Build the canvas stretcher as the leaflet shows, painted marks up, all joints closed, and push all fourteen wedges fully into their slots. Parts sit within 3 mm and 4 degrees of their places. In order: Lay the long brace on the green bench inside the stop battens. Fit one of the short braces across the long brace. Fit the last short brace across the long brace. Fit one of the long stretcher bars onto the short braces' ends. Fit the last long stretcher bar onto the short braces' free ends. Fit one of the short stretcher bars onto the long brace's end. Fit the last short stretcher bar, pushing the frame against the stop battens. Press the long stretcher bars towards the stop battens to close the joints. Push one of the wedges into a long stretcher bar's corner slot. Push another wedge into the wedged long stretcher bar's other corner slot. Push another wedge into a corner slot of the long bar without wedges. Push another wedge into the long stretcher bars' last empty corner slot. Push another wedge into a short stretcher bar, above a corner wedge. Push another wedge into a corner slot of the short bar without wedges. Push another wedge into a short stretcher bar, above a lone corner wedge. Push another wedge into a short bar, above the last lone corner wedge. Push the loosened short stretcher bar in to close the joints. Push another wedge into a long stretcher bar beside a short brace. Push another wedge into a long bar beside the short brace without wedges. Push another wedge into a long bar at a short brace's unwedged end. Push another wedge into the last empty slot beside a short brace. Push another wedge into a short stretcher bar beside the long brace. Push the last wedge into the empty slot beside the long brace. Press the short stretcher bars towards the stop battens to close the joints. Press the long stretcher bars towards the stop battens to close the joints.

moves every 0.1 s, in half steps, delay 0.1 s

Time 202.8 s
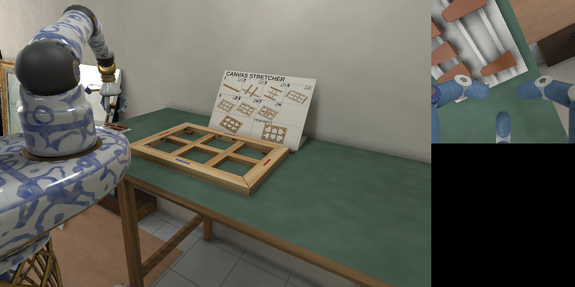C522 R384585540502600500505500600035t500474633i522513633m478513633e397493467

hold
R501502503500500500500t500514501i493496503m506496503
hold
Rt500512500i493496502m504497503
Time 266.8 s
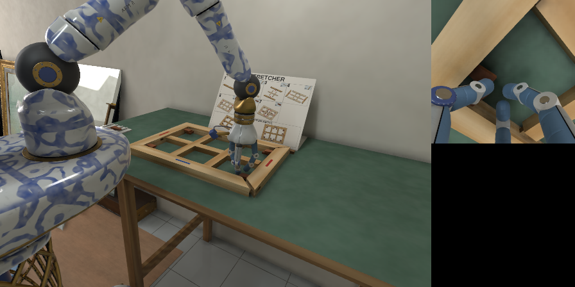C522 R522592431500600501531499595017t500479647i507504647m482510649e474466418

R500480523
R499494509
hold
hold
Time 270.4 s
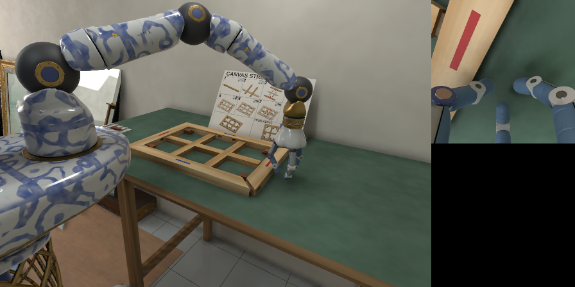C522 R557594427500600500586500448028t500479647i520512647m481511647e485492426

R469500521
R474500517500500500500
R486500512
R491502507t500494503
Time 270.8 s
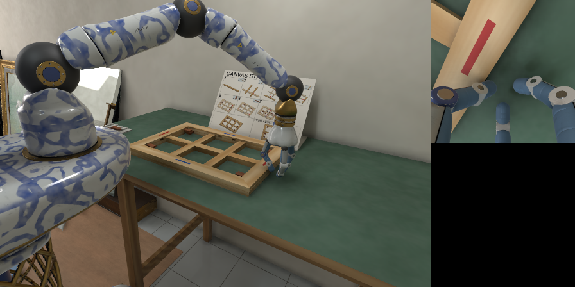C522 R552593430500600500586500449025t500484645i520512647m481511647e482488429

Rt500489504
Rt500483505
Rt500479506
R497502505t500475506
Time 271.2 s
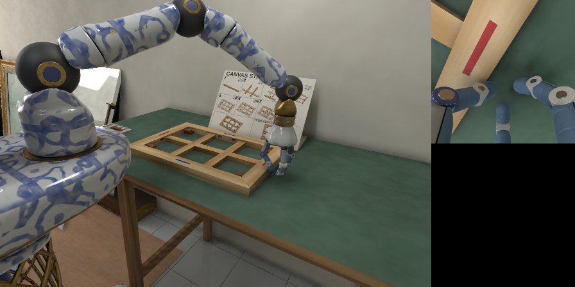C522 R552593429500600500586500448025t500483645i520512647m481511647e482488429

R507496500t500474505
R516488493t500475504
R506468497500496500500t500481503
R485452505500488500500t500495501
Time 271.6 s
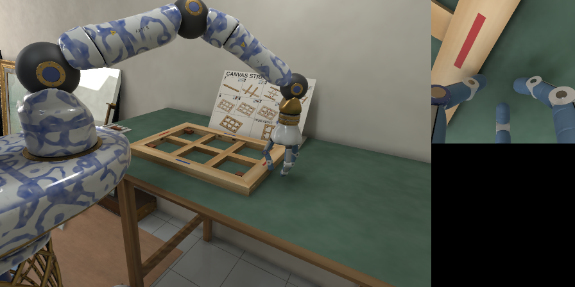C522 R555590428500600500586500450038t500464650i520512647m481511647e483487427

R447460520500468500500t500512498
R413480532500448500500t500517497
R390492540499432502500t500513497
R378496544499424502500
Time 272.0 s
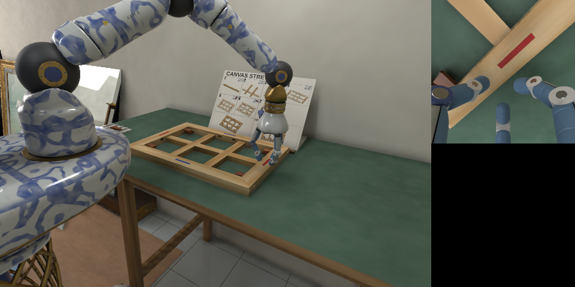C522 R538584434501600500598499483030t500476647i520512647m481511647e472472429

R377500543499424502500
R374500544499422502500
R376500545499422502500
R379500544498424503500
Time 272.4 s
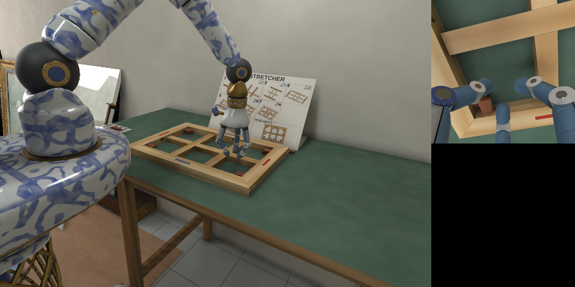C522 R511584442502600501592498539029t500478647i520512647m481511647e459459429

R377502543498424503500
R374502544499422502500
R376500545501424503500
R375500547501424503500
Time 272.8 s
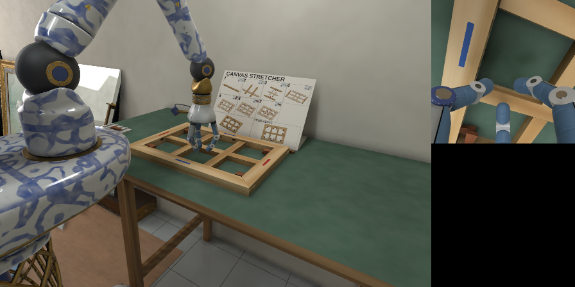C522 R484584451501600501556499583029t500478647i520512647m480511647e448452428

R376502545499424502500
R376502545499422502500
R376500545499422502500
R379500544499424502500e444494516
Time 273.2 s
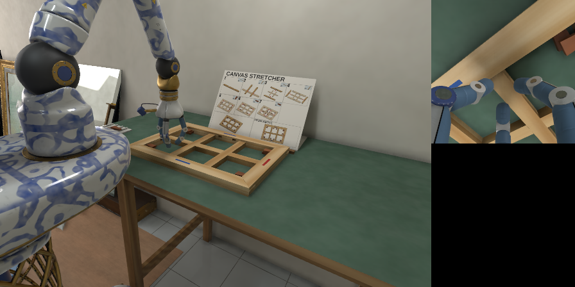C522 R460584459501600501508499600029t500478647i520512647m481511647e439449430

R378502546499424502500
R376502545499424502500
R376500545499422502500
R376500545499422502500
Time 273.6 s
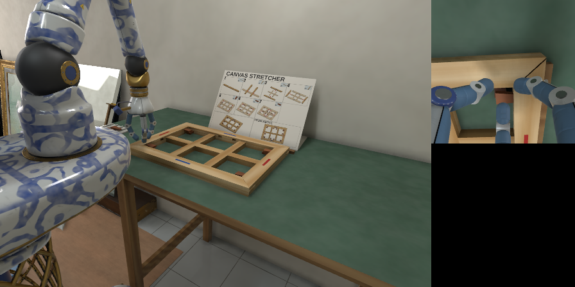C522 R434584468501600500452500588029t500478647i520512647m481511647e427448433

R376502548499424502500
R379502544499426502500
R381502544499426502500
R380502545499426502500
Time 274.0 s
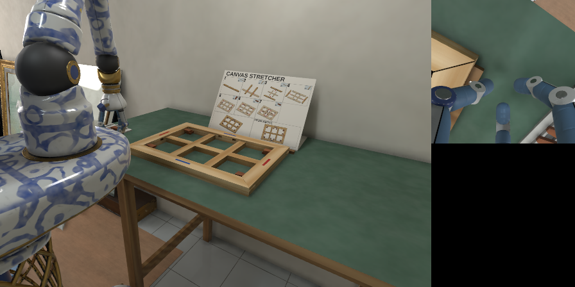C522 R404584478501600499409501541029t500478647i520512647m480511647e414451440

R378502546499424502500
R379500544499426502500
R381500544499428502500
R388502543500432500500
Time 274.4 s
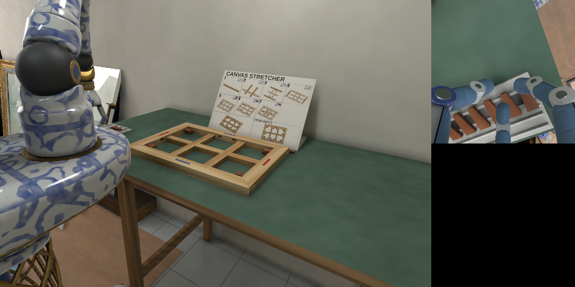C522 R377584487501600498401501486029t500478647i520512647m480511647e405458447

R407508536500442500500e460534528
R425512528502454501500e466530522
R458510517501474503500e481518512
Re496506502
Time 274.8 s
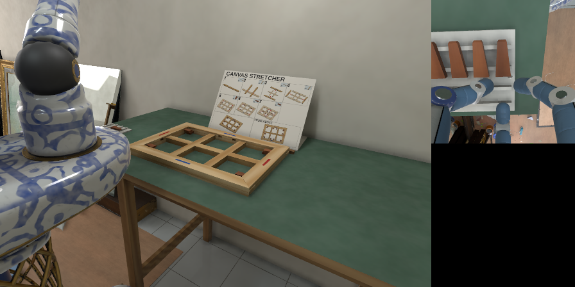C522 R361585493502600499411501454029t500479647i520512647m480511647e398464452

hold
hold
Ri508504500m498501500
hold
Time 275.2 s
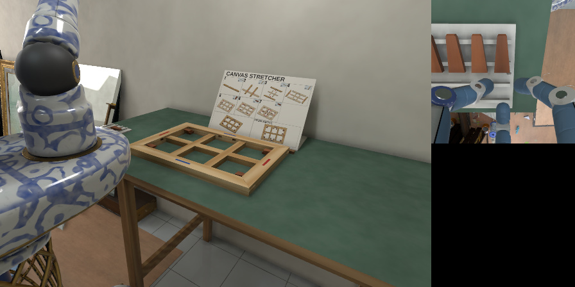C522 R361585493501600499411500454029t500478647i520512647m480511647e399464452

hold
hold
hold
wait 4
R511510493501500498500
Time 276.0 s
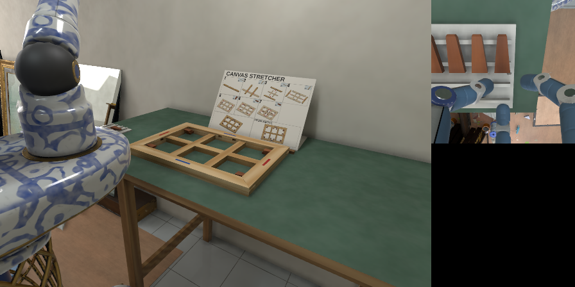C522 R361585493501600499411500454036t500479647i528516647m479512647e399464451

R524522486
R525528485
R522532487
R513530494
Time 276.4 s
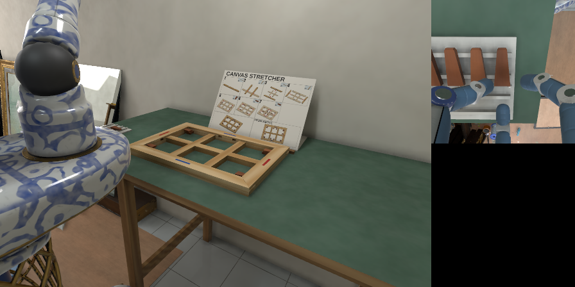C522 R365589490502600500411501454036t500479647i528516647m479512647e399464451

R504522500
R500516500
R497512501
R497508501
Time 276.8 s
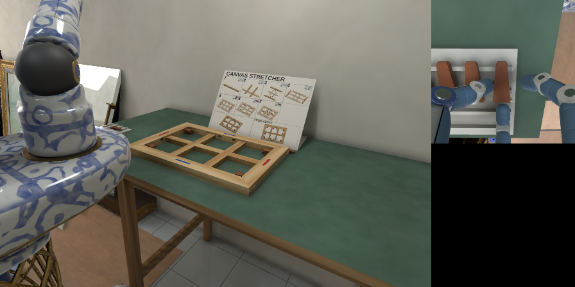C522 R367594489502600500411501454036t500479647i528516647m479512647e399466453

hold
hold
hold
Rt500504500i492495501m507496501
hold
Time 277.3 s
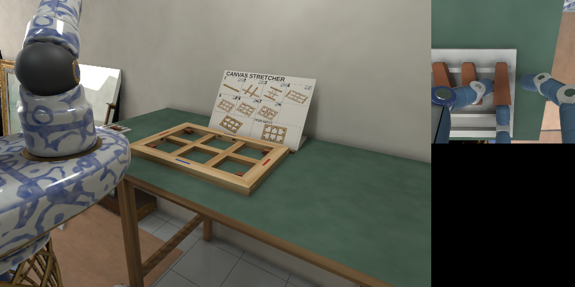C522 R367595489502600500411501454035t500479647i527516647m479512647e398467453

Ri491495500m508496501
Ri491495499m509495499
hold
Ri492496498m507496498
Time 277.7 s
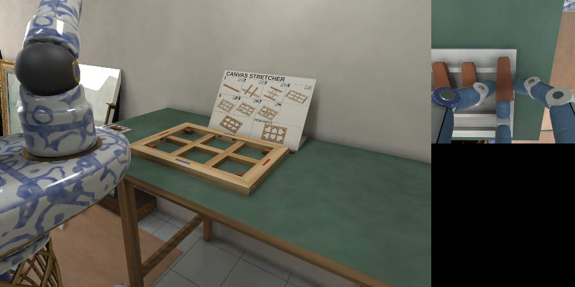C522 R367594489502600500411501454019t500482647i517510648m488507648e398467453

Rt500502499i489494496m509495496
Rt500504498i487493494m512494494
Rt500506497i486492493m512494493
Rt500509496i486491492m513495492
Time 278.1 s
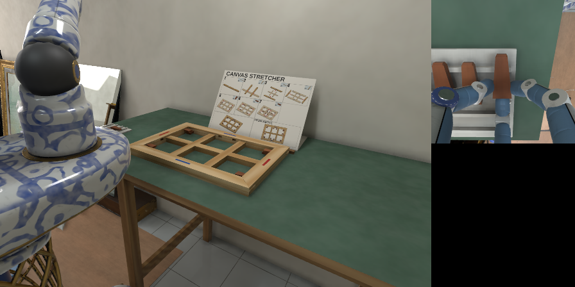C522 R367594489502600500411501454015t500480647i514509647m491504647e398467453

Rt500512496i486490492
hold
R501496503t500503499i500499499m500501500
R505468503498504499500t500501499
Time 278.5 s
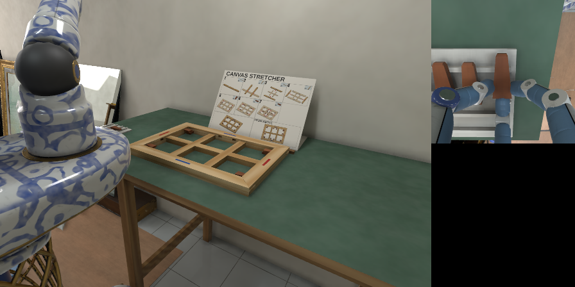C522 R367594489502600500411501454015t500481648i514509647m491505647e398467453

R517444503500516500500m501500500
R549450503500546500500i497498499m502499499
R580472503500576500500
R597488504500594500500
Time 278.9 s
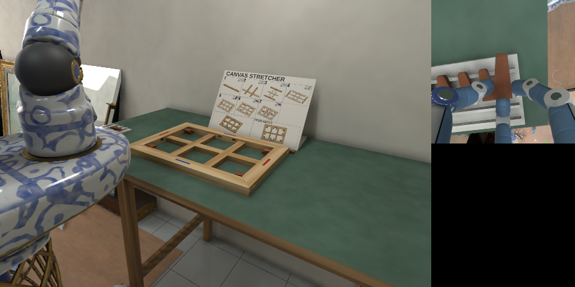C522 R377584489501600499401501485017t500480647i515510647m490506647e404459447

R602498504498598499500
R602502504498598499500
R602502504500598500500
R606500502500600500500
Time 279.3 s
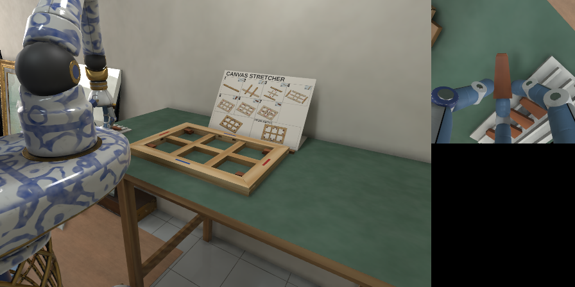C522 R399584489500600498417501556017t500480647i515510648m490506647e411456445

R602500504498598499500
R602502504498598499500
R602502504499598497500
R603502503499598497500
